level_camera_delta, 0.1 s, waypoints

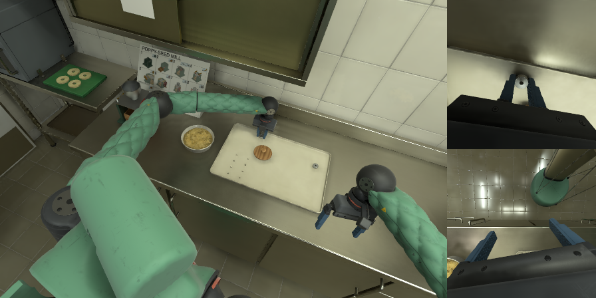R 387 730 275, -15 96 -25, -98 -11 16, 110. L 251 979 871, 0 100 0, 92 0 -39, 25. Base. Camera 999, 4 79 62, 100 -5 0

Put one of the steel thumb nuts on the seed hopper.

R500500501 L490470500501500500475
